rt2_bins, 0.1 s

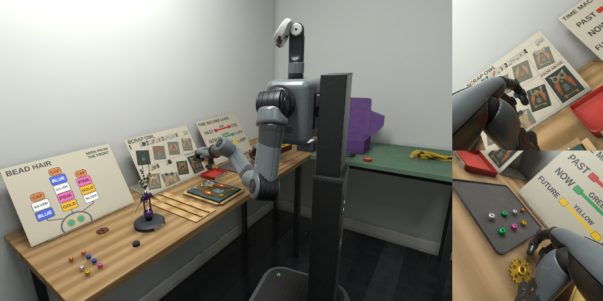R 389 -424 816, 0 0 -100, 98 21 0, 29, tips 17 15 108, 27 77 109, 6 43 75, -13 40 66. L 500 56 921, 43 -15 -89, -88 14 -45, 29, tips 17 -15 108, 27 -77 109, 6 -44 75, -13 -40 66. Base. Camera -272 1169 1378, 47 -84 -28, -88 -48 -4

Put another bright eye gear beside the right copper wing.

0 128 128 126 128 128 128 180 128 128 128 128 128 128 128 128 128 128 128 128 128 128 128 128 128 128 179 128 128 128 128 128 128 128 128 128 128 128 128 128 128 128
